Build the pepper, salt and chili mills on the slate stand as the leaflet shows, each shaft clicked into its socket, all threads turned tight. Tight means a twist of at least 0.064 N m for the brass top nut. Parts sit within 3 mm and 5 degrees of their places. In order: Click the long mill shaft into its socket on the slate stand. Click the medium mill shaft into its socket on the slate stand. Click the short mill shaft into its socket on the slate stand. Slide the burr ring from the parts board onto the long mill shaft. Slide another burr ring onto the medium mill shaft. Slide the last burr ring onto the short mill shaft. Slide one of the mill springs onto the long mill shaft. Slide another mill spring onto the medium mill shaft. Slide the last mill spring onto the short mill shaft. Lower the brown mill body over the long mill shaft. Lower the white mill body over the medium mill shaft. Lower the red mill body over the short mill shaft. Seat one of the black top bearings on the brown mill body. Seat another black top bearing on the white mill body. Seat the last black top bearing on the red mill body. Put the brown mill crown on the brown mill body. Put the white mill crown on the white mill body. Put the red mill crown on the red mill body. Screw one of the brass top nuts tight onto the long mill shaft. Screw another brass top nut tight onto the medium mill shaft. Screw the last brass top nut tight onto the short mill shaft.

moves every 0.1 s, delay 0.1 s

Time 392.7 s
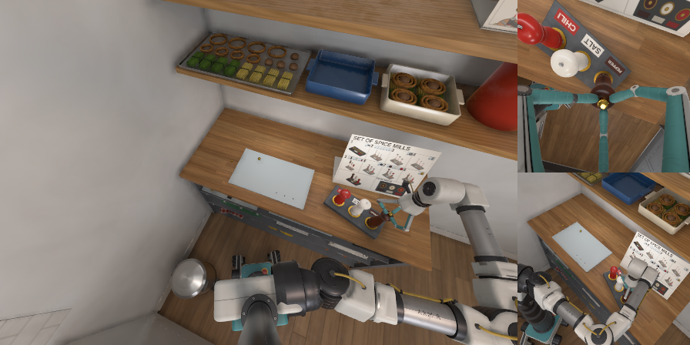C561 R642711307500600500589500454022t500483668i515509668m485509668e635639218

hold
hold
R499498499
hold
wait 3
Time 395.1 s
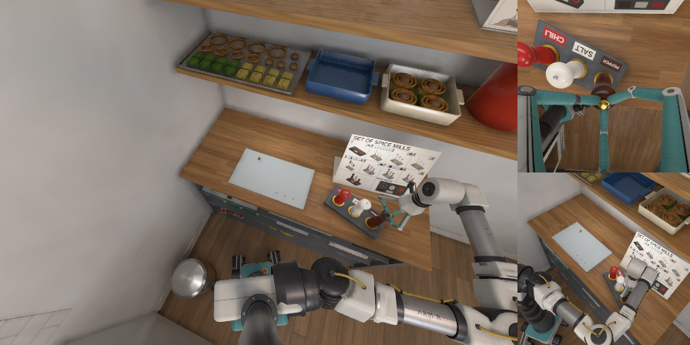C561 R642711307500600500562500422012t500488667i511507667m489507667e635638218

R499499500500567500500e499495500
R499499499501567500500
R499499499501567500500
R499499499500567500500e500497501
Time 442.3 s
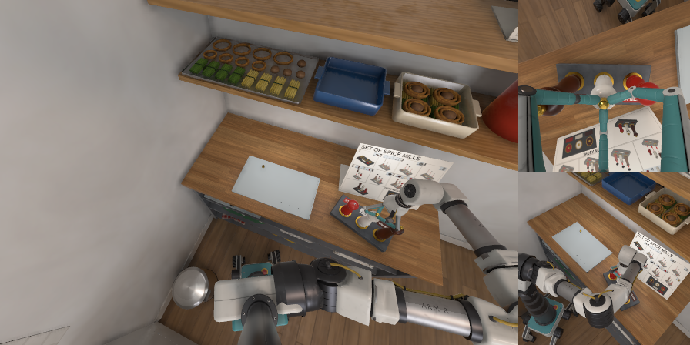C561 R630715308500600500470500595014t500487668i511507667m488506667e630618222

hold
hold
hold
R498498499501499500500t500501499i498499499m502499499
R498498499501494500500t500501500i499500500m501500500
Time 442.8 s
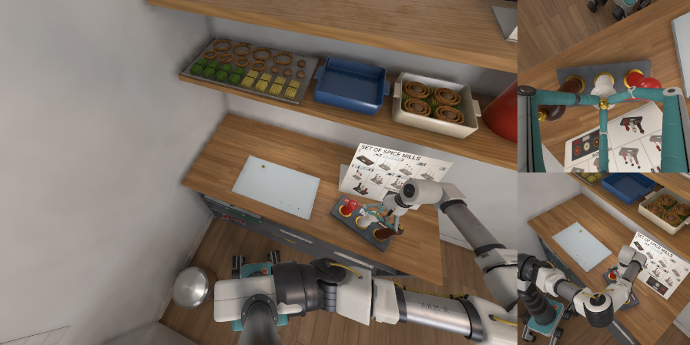C561 R630715308500600499477501597014t500487668i511507667m488506667e630617222

R499498499500474500500t500499500i501500500m499500500
R499498499500453500500t500498500i502501500m499501500
R499499499500436500500t500497500i503501500m498501500e506517497
R499499499500429500500
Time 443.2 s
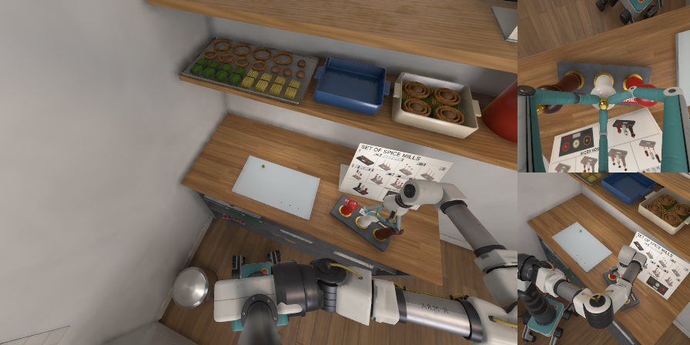C561 R630715308500600500462500593016t500486668i512507667m487507668e631618222

R499499499500426500500t500498500
R499499499500425499500m499501500e505517498
R499499499500425499500
R498499499500425500500i501500500
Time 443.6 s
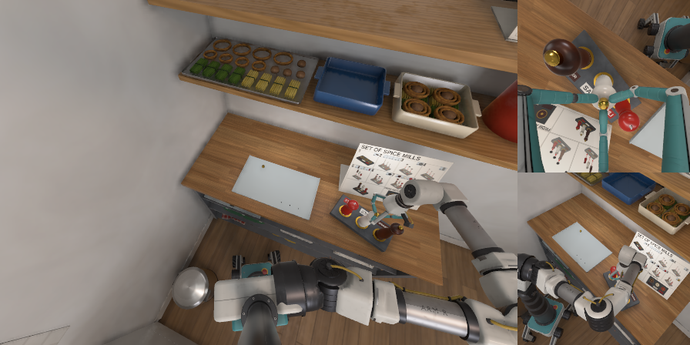C561 R630715308500600500403500525021t500483668i514508667m485508668e632623220

R499499499500425500500
R499499500500425500500e504514500
R499499500500425500500
R499499500500425500500
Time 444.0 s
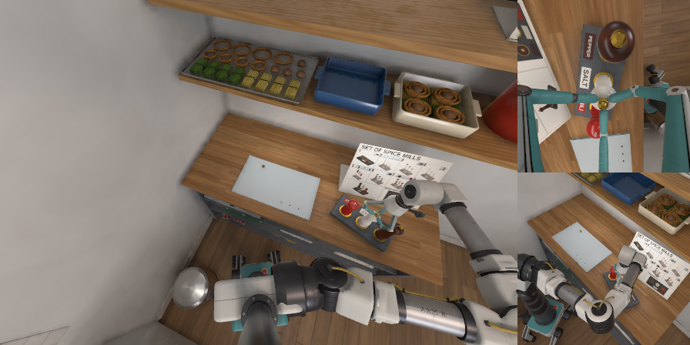C561 R630715308500600500419500441022t500482668i515508667m485509668e633627219

R499498499500425500500e503511500
R499498499500425500500
R498498499500425500500
R499499499500425500500e502509500
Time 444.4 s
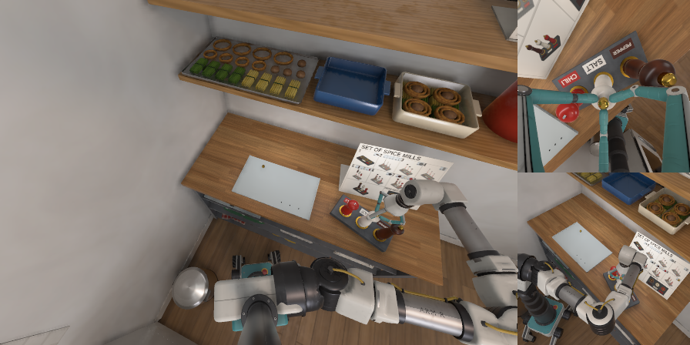C561 R630715308500600500493500400022t500482668i515508667m485509668e634631219

R499499500500425500500
R499499500500425500500e503512499
R499499500501425500500
R499499499500427500500
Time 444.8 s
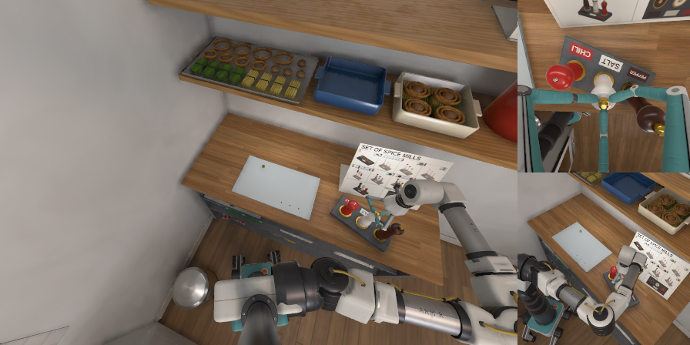C561 R630715308500600500565500424022t500482668i515508667m485509668e635634219

R499499499500437500500
R498498499500449500500
R498499500500458500500e501505500
R499499499500461500500
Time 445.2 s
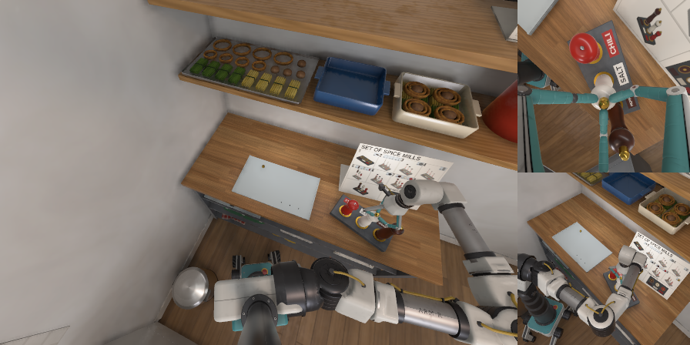C561 R630715308500600500600500501022t500482668i515508667m485509668e635636219

R499499500500462500500
R499499499500463500500
R499498499500463500500e501506500
R499498499500463500500
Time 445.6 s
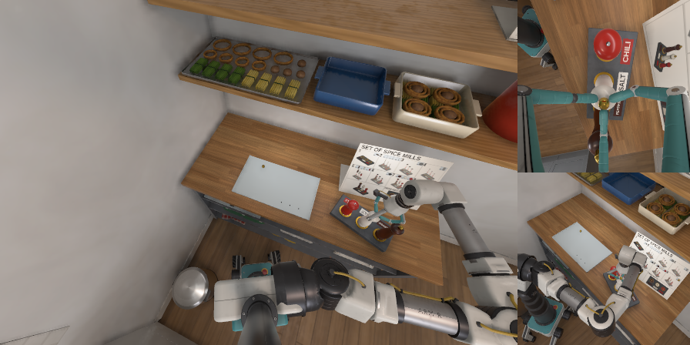C561 R630715308500600500590500545022t500482668i515508667m485509668e635637219

R499498500500463500500
R498499500500463500500
R498499500500463500500
R498499499500465500500
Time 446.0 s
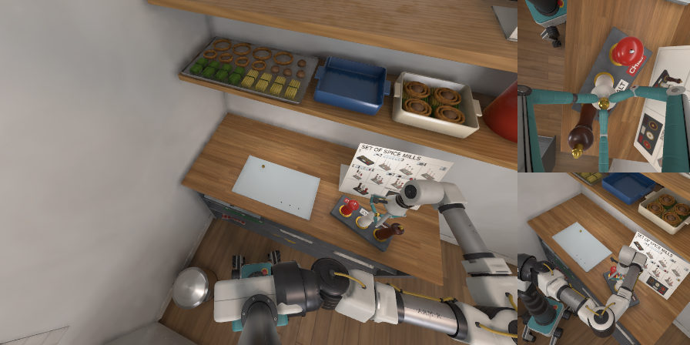C561 R630715308500600500562500578022t500482668i515508667m485509668e636638219

R499499499500475500500
hold
hold
R499498500500499500500
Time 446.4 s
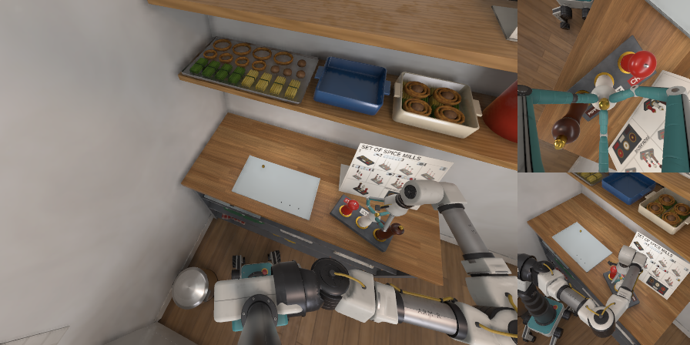C561 R630715308500600500535500594022t500482668i515508667m485509668e636638219

hold
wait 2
Rt500503500i497499500m503498500
Rt500506500i495498500m505497500
hold
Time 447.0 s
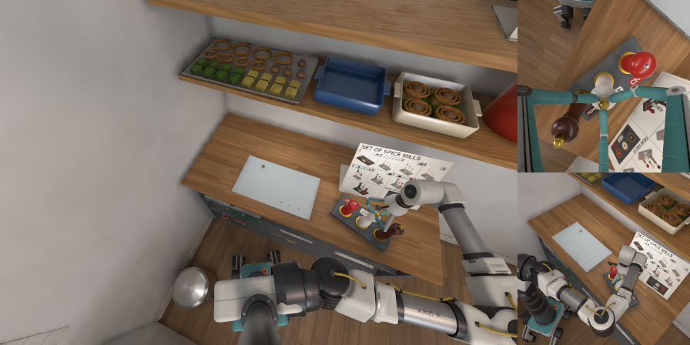C561 R630715308500600500533500594021t500483668i515508667m485508668e636638219

Rt500506500i500499500m501500500
Rt500502498i498498498m503498498
Rt500503497i496497497m505497497
R499499500500504500500i495497497
R499499499500524500500i496498498e500501500
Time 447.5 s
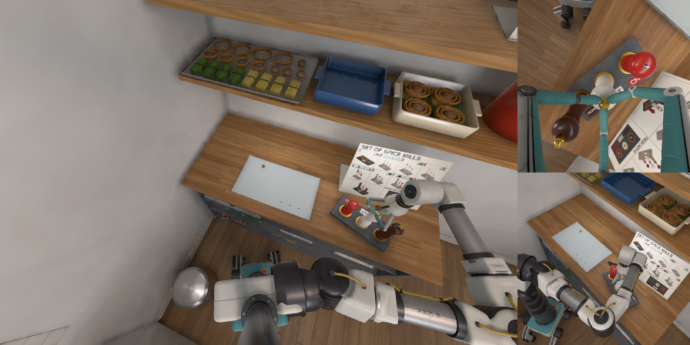C561 R630715308500600500533500594014t500488668i512507668m488507668e636638219

R498498499500548500500
R498499499500566499500e500498500
R498498500500573499500
R499499500500575499500
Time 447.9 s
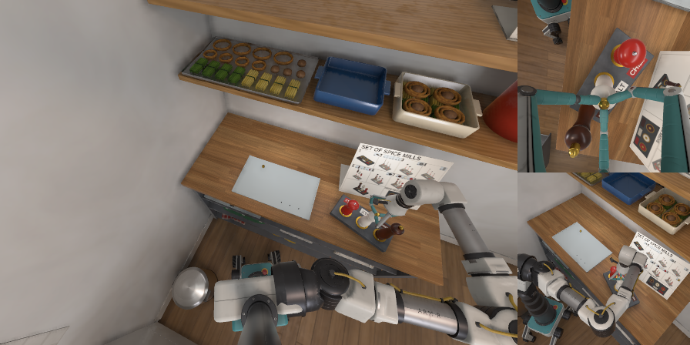C561 R630715308500600500570500572014t500488667i512507667m489507668e636637219

R499498499501575500500e499496500
R499498499501575500500
R499498499501575500500
R499499500500575500500
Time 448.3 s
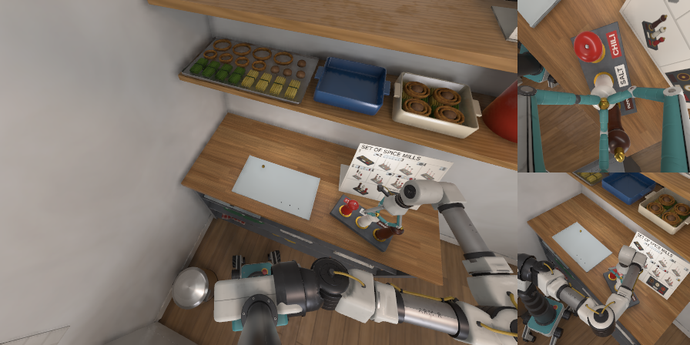C561 R630715308500600500600500492014t500487667i512507667m489507668e635636219

R499498500500575500500e499494502
R499498500500575500500
R499498500500575500500
R499498499500576500500e499495501
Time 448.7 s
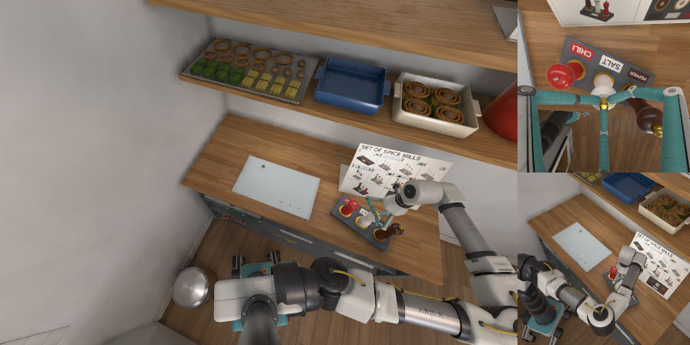C561 R630715308500600500558500419014t500487667i512507667m489507668e635633219

R499498500500576500500
R499499499500575500500
R499499499500575500500
R499498500500575500500e498491502
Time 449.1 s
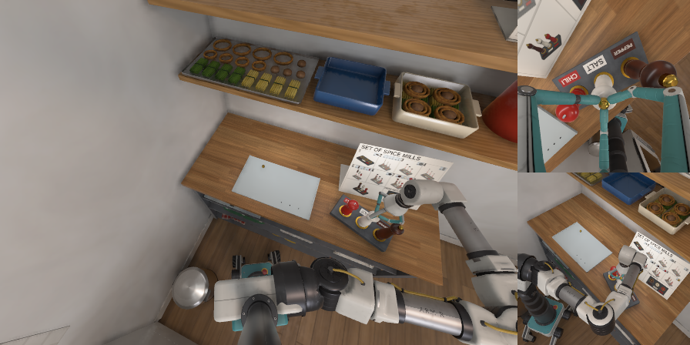C561 R630715308500600500474500404014t500487667i512507667m489507668e634631219

R499498500500575500500
R499498499500575500500e498493502
R499498499500573500500
R498498499500563500500i496499498m503496497
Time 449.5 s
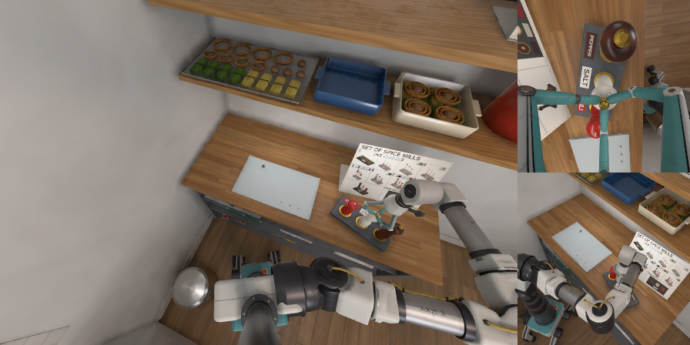C561 R630715308500600500414500449014t500487667i512507667m489507668e633627220

R498498499500551500500
R498498500500542500500e499495503
R499498499500539500500t500502499i497499499m502498498
R499498499500538500500
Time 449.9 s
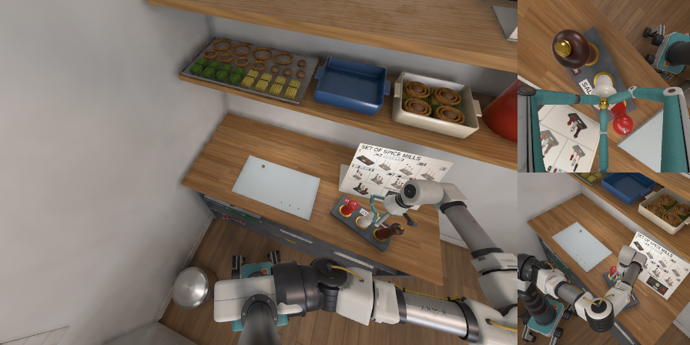C561 R630715308500600500403500523013t500487667i512507667m489506667e632624220

R499498499500537500500
R498498499500537500500e499496502
R498498500500537500500
R499498500500537500500
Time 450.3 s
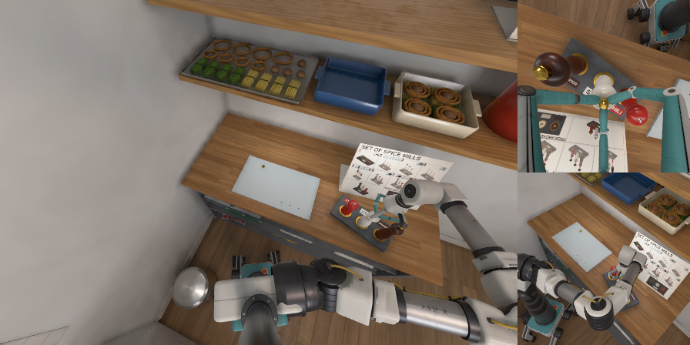C561 R630715308500600500422500563014t500487668i511507667m488506667e632621221

R499498499500537500500
R498498499500537499500e499495502
R498498499500536499500
R498499499500525500500
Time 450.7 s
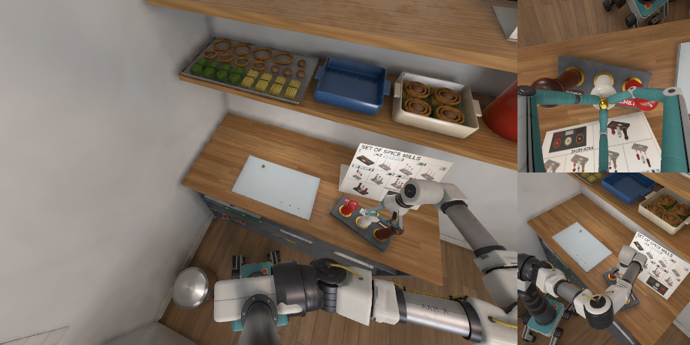C561 R630715308500600500456500590014t500487668i511507667m488506667e631619221

hold
R499498500500504500500
hold
hold
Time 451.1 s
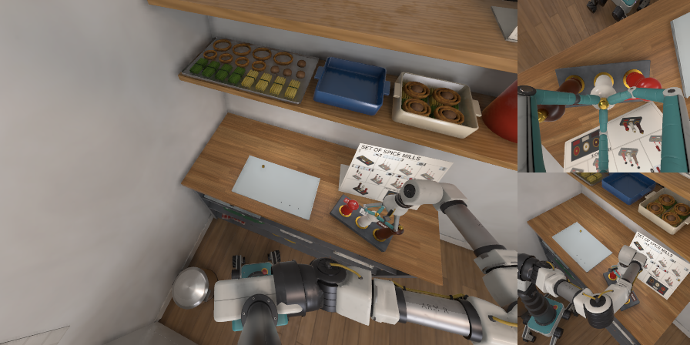C561 R630715308500600500477500597014t500487668i511507667m488506667e631618222

hold
R498498499500499500500t500502499i499499499m501499499
R498498499500494500500t500501500i499500500m500500501
R498499499500477500500t500499500i501501500m499501500
R499499500500457500500t500498500i502501500m499501500
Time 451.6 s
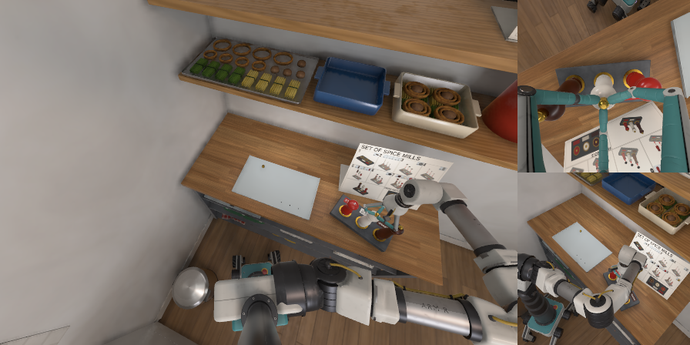C561 R630715308500600500476500597015t500486668i511507667m488506668e631618222

R499499500500442500500t500497499m498501499e505515498
R499499500500435500500i502501500
R499499499500433500500t500498500
R499499499500432500500m499501500e505515498
